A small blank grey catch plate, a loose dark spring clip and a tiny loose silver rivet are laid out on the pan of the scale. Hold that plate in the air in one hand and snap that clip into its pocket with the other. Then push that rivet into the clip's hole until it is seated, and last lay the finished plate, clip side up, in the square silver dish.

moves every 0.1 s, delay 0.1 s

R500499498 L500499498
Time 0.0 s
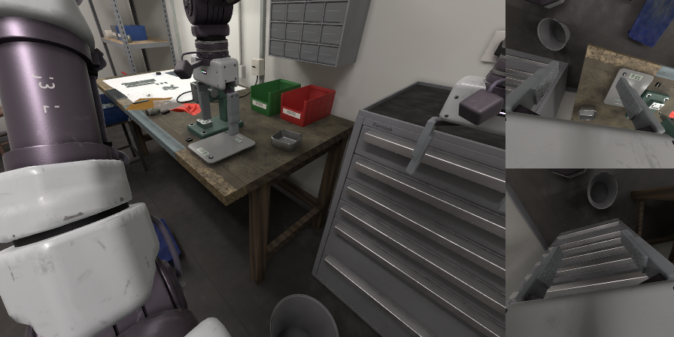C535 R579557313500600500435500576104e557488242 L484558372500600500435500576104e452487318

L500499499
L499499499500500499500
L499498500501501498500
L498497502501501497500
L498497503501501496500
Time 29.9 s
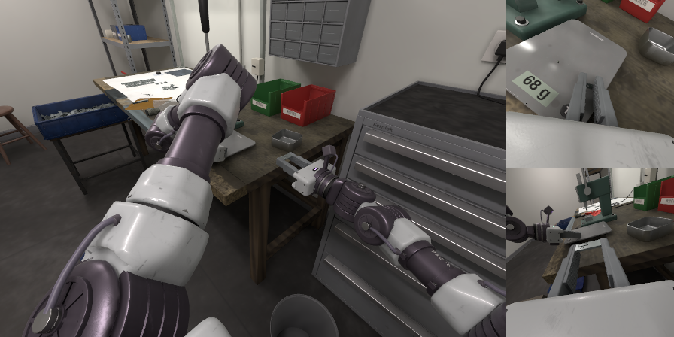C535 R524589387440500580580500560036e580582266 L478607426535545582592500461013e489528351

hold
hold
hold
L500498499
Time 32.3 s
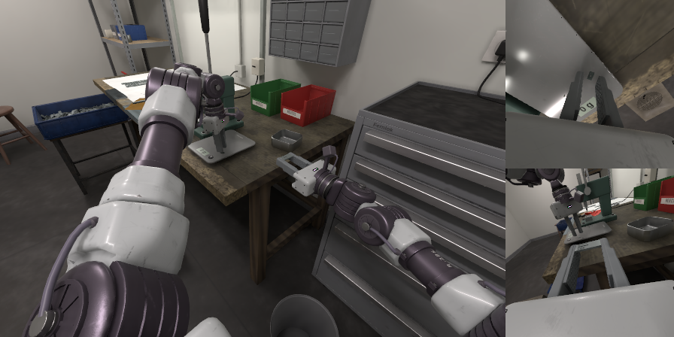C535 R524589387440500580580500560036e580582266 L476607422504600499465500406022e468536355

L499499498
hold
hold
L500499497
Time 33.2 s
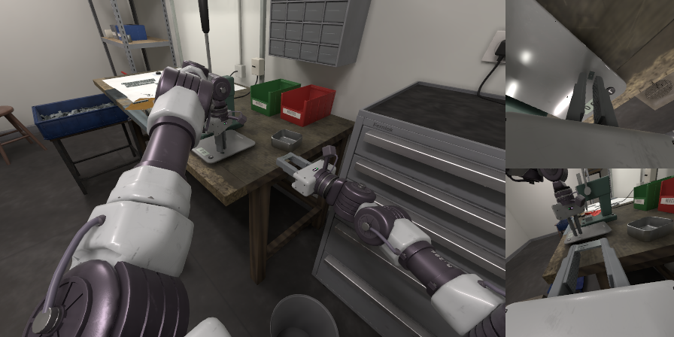C535 R524589387440500580580500560036e580582266 L475610422500600500461500408013e471537355

L500504497
L500502497
hold
hold
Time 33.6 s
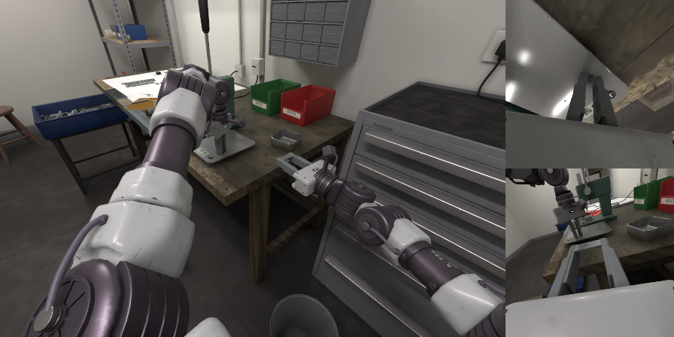C535 R524589387440500580580500560036e580582266 L475611422500600500461500408013e471537356

L500500497500500500487
hold
hold
hold
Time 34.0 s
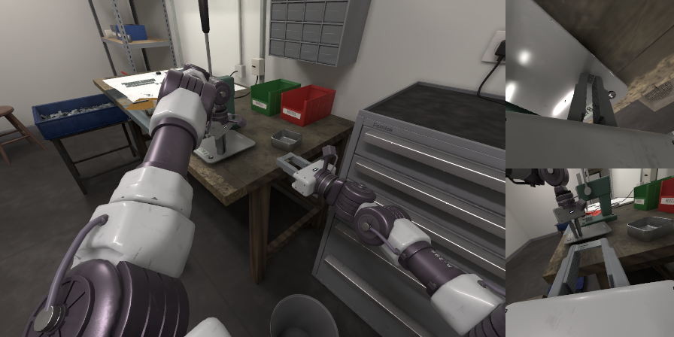C535 R524589387440500580580500560036e580582266 L475612422500600500461500408008e471537356

hold
hold
hold
hold
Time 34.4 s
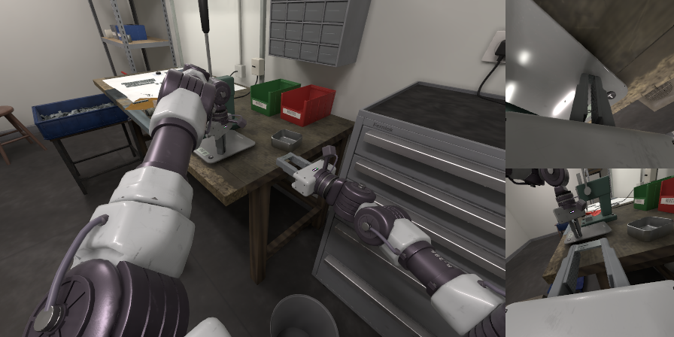C535 R524589387440500580580500560036e580582266 L475612422500600500461500408007e471537355

hold
hold
L500499496
hold
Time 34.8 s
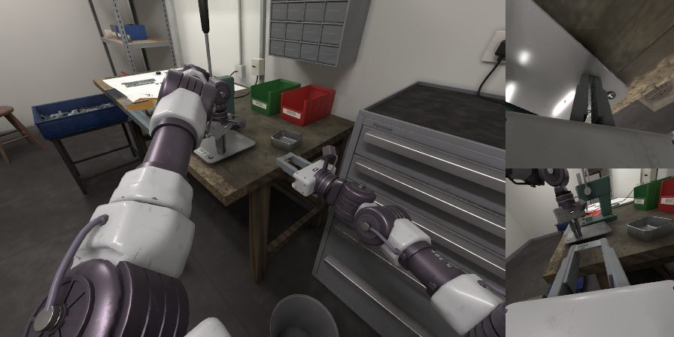C535 R524589387440500580580500560036e580582266 L475612422500600500461500408007e471537355

hold
hold
L500496497
L500492497500501500500
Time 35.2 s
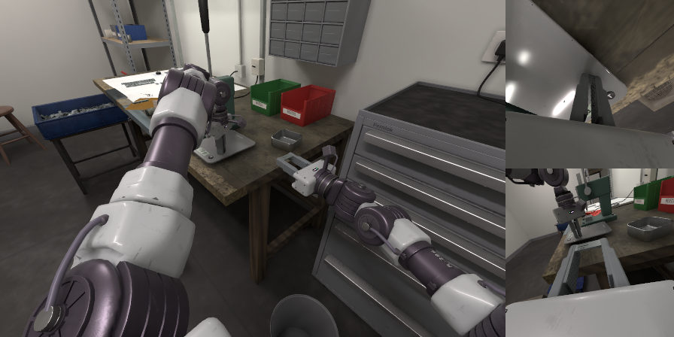C535 R524589387440500580580500560036e580582266 L475612422500600500461500408007e471537355

L504487494500505500500
L509484490500510500500
L518479483500520500500e521479493
L525474477500529500500e533470488
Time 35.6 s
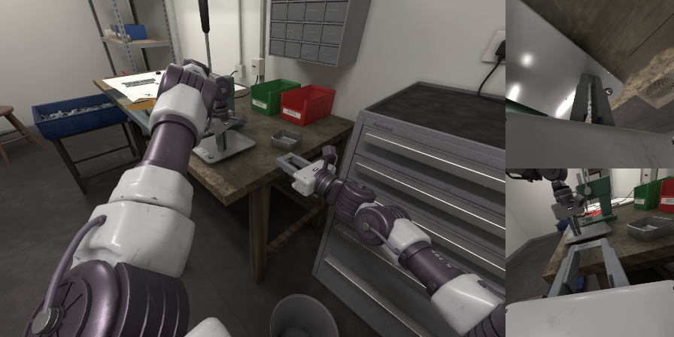C536 R524589387440500580580500560036e581582266 L478607420500600500452500412007e475532354

L530471473500534500500e539467484
L530472472500535501500e538470482
L530475473500536500500e535472480
L530478473499536500500e531475478
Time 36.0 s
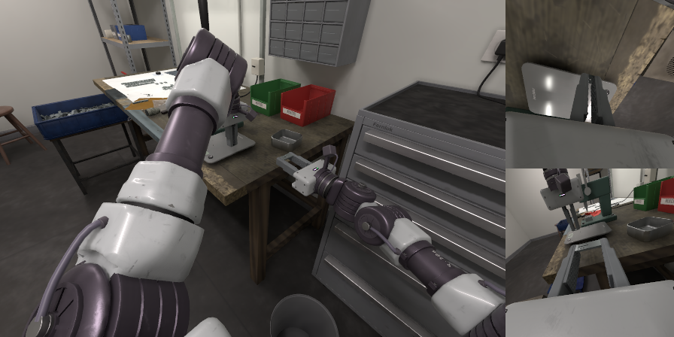C535 R524589387440500580580500560036e580582266 L489596410500600500418500443007e491517345

L530481473499535500500e527479479
L530484474500535500500e526483480
L530486475500535500500e525487480
L530488474499536500500e522489481
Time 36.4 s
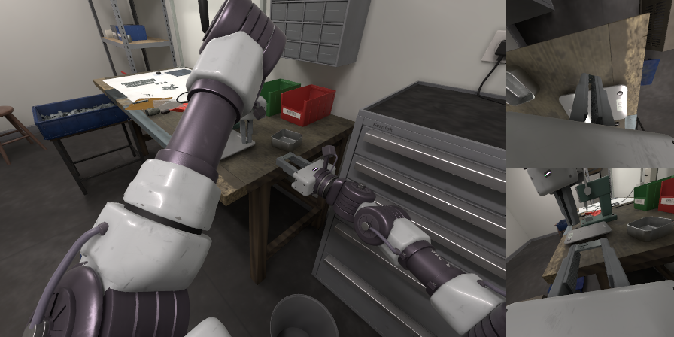C535 R524589387440500580580500560036e580582266 L500589402500600500401500483007e501510338

L531490474499536500500e522491481
L531492474500536500500e523493480
L530495474500535500500e525497481
L530498475500535500500e525501483
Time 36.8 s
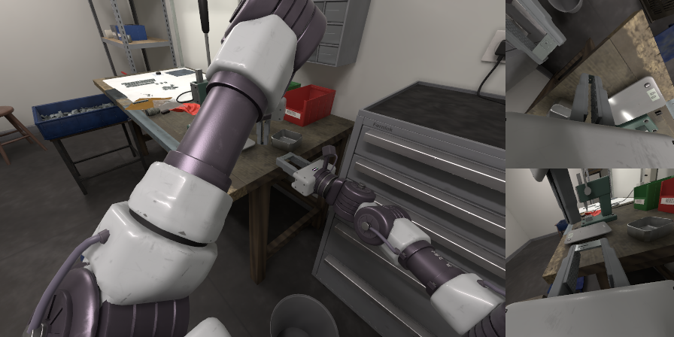C535 R524589387440500580580500560036e580582266 L514585391500600500408500539007e514505326

L528500476499533500500e523503485
L525501478499530500500e517501486
L518501484500522500500e511500489
L511500489500514500500e507501494
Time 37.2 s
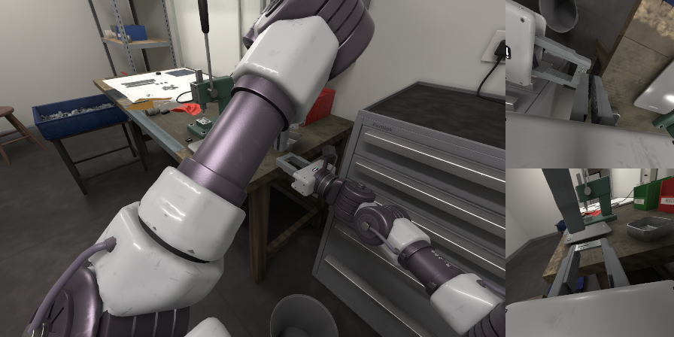C535 R524589387440500580580500560036e580582266 L525586382499600500433500574007e521505319

L505499494
L502499497500502500500
hold
hold
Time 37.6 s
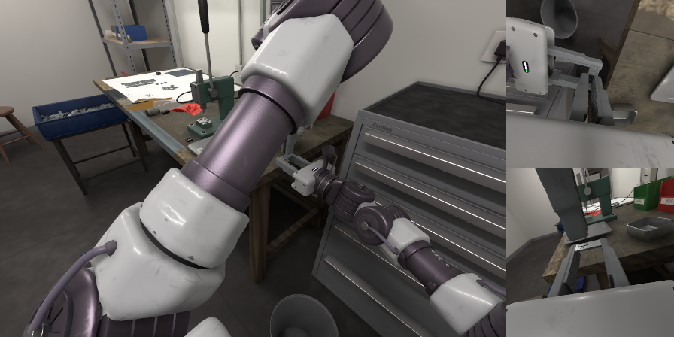C535 R524589387440500580580500560036e580582266 L527586380499600500440500580007e522505318

hold
hold
L499499499
L499499500
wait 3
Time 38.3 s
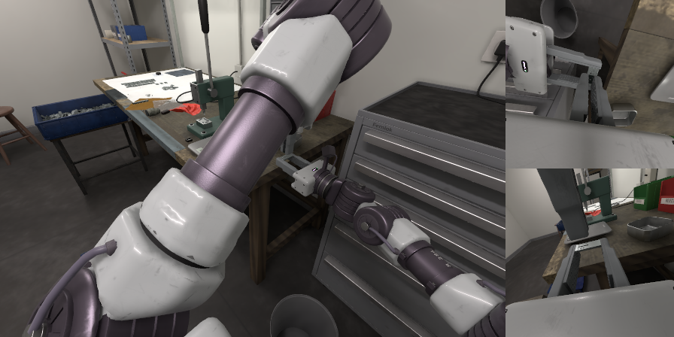C535 R524589387440500580580500560036e580582266 L527586381499600500440500580007e522505319

L500504499
L499509499501501499500
L499510499
L500508499
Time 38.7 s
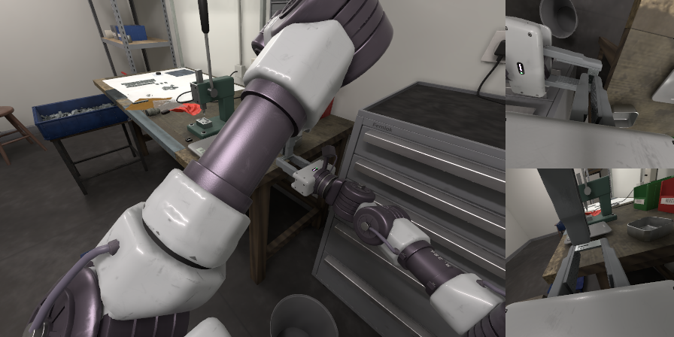C535 R524589387440500580580500560036e580582266 L527589381500600500440500580007e524506319

L500505499
L500503499
hold
hold
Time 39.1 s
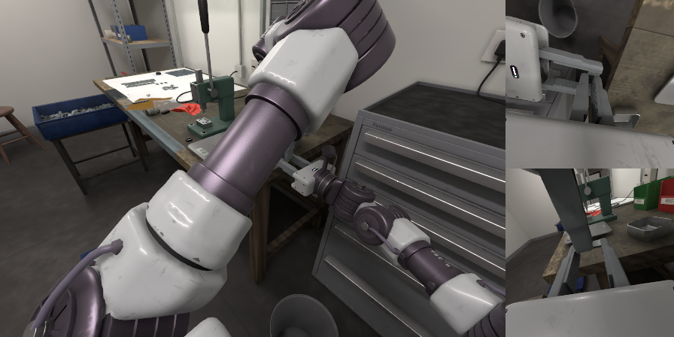C535 R524589387440500580580500560036e580582266 L527591381500600500440500580007e525507319

L499499498
hold
hold
L500499499500500500510
L500499499500500500505
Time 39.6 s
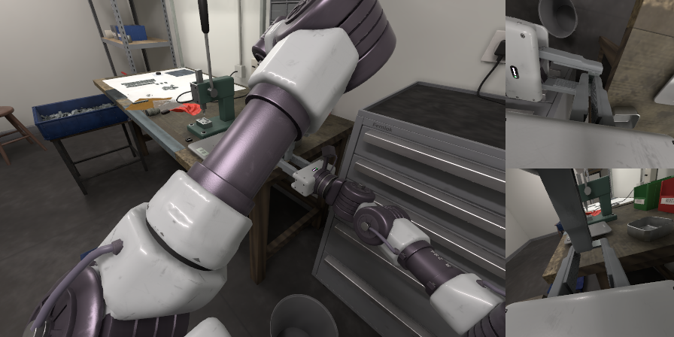C535 R524589387440500580580500560036e580582266 L527591381500600500440500580009e525507319

hold
hold
L500498498
L500495498
L499493499
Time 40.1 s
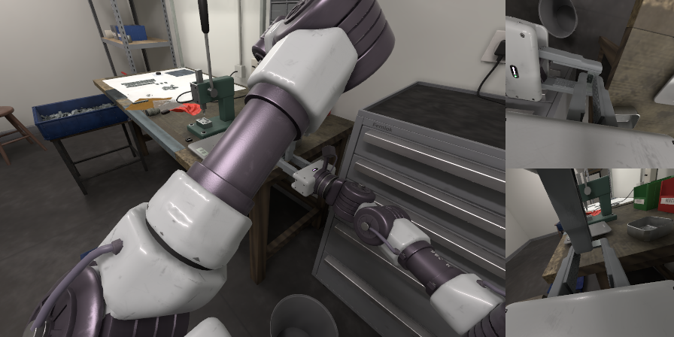C535 R524589387440500580580500560036e580582266 L527590381500600500440500580012e524507319

L498494501
L497497503
L496500505
L496502504
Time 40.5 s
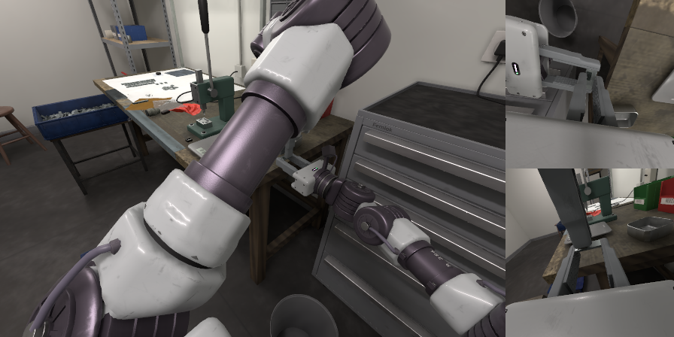C535 R524589387440500580580500560036e580582266 L526589382500600500440500580012e523507320

L498502501
L499502499
L500502499
L500503499
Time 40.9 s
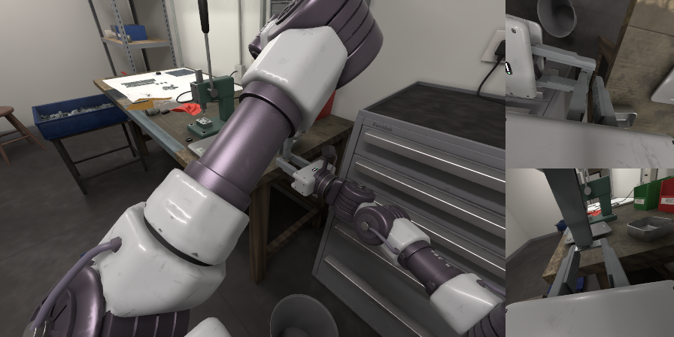C535 R524589387440500580580500560036e580582266 L525590383500600500440500580012e523508321

hold
L500502498
hold
hold
L499497498500500500510
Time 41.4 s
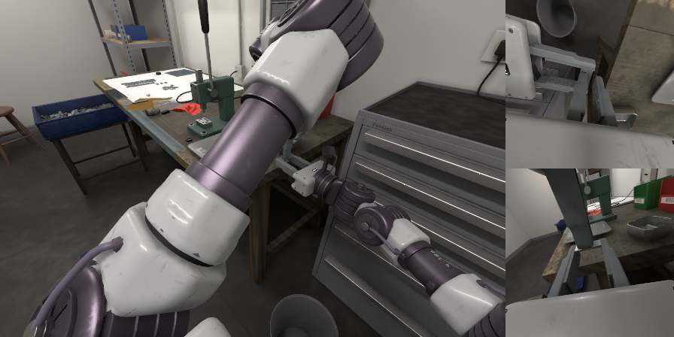C535 R524589387440500580580500560036e580582266 L525591383500600500440500580012e523508321

L499493498
L500488499
L500482499
L500470498
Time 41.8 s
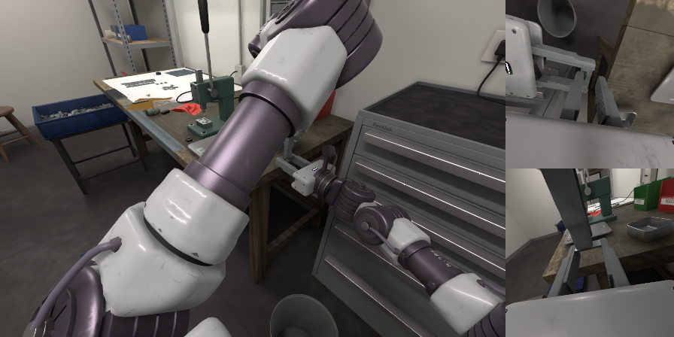C535 R524589387440500580580500560036e580582266 L525588383500600500440500580022e522507321

L499460498
L499456498
L499461498e468482505
L500471499e472486504
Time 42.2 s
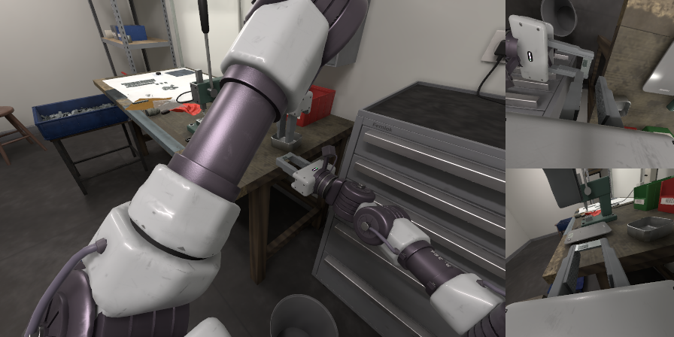C535 R524589387440500580580500560036e580582266 L525573383500600500440500580022e512498321

L500481499e480491503
L500490498e491497504
L500496498
hold
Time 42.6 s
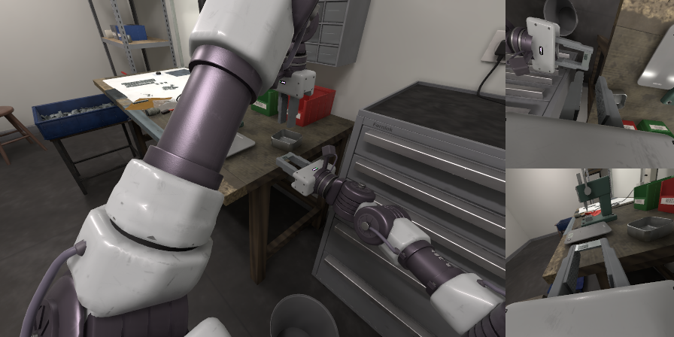C535 R524589387440500580580500560036e580582266 L525566383500600500440500580022e507495321

hold
hold
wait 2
L500500497
hold
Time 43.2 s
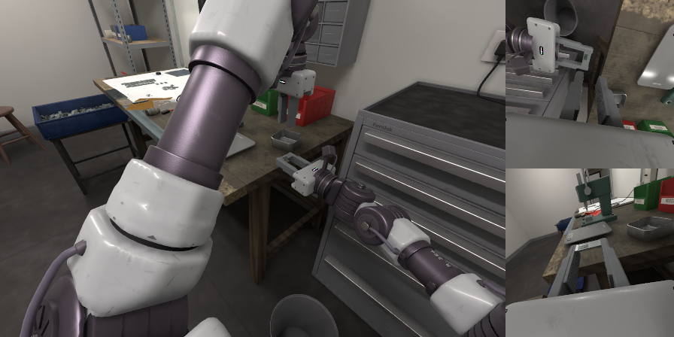C535 R524589387440500580580500560036e580582266 L525566383500600500440500580022e507495321

hold
hold
L500500499
L497501503501498499500
L492503514502494498500
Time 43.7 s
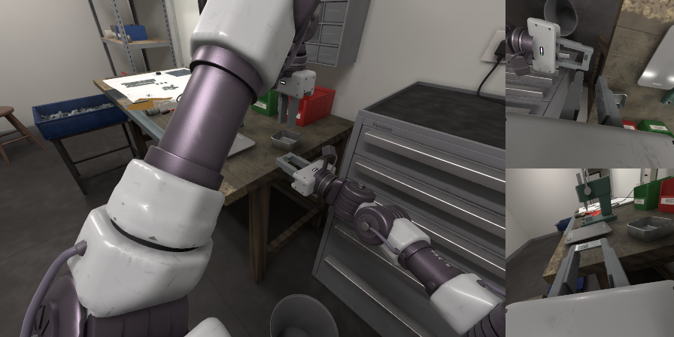C535 R524589387440500580580500560036e580582266 L525566383500600500440500580022e507496321

L483507530503487497500
L472512546504481496500
L459518558506475495500e468528541
L447522565508470495500e464535543
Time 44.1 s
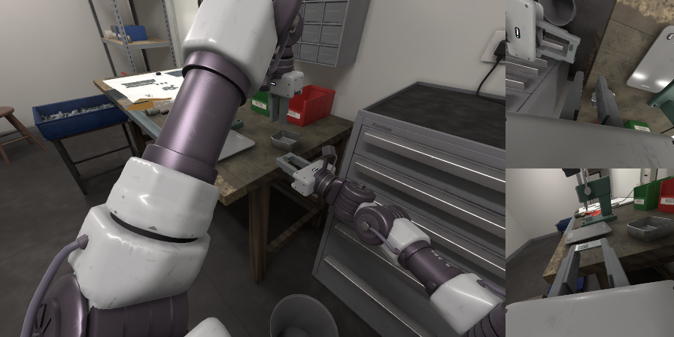C535 R524589387440500580580500560036e580582266 L517570398504600505426500567022e498502333

L436525567509467496500e459539541
L427526564510467496500e455540537
L424526555510469497500e455540531
L426524544510472498500e458538524
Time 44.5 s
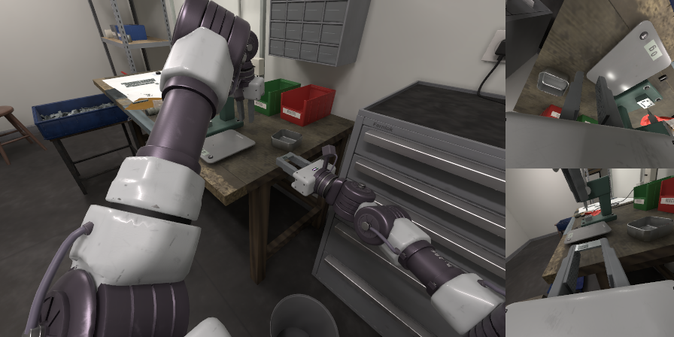C536 R524589387440500580580500560036e580582266 L492581424505598518404500528022e480516347

L435520534509477499500
L450514523507483499500
L469507512505489500500
L486502504
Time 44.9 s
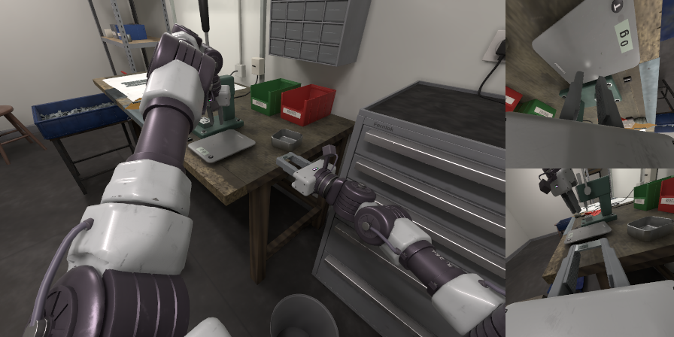C536 R524589386440500580580500560036e581582266 L470588436501596527400500501022e471524351

L497499499e495508503
Le495508503
hold
hold
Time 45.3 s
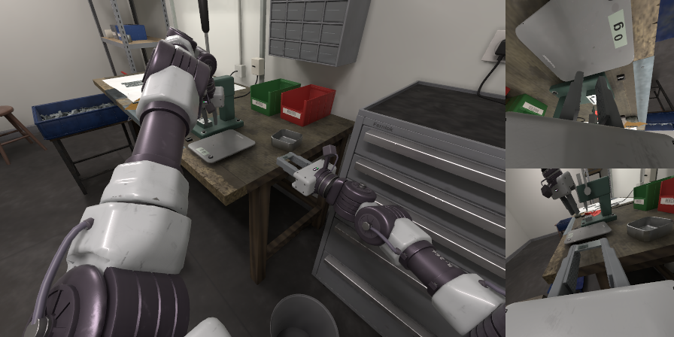C535 R524589387440500580580500560036e580582266 L466589438499596530400500497022e469526352

L500508497
L500518497
L500532497
L501537497
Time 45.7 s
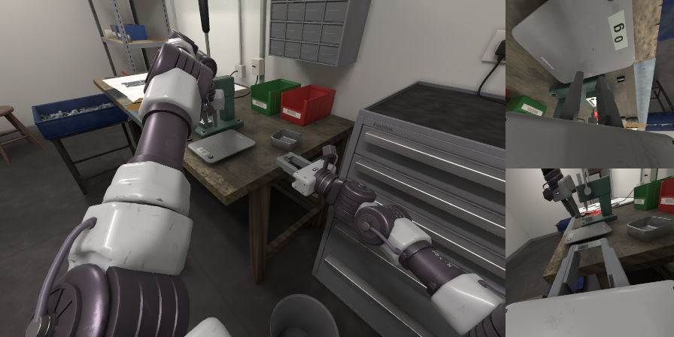C535 R524589387440500580580500560036e580582266 L466594438499596530400500497022e472529353

L500533497
L500521497
L500509497
hold
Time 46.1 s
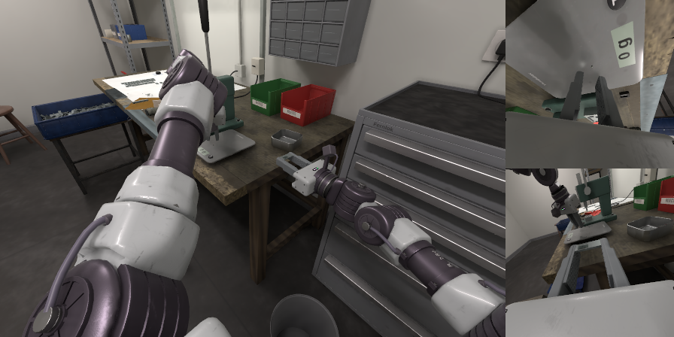C536 R524589386440500580580500560036e580582266 L466606438499596530400500497022e476533354

hold
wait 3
L500498497
hold
hold
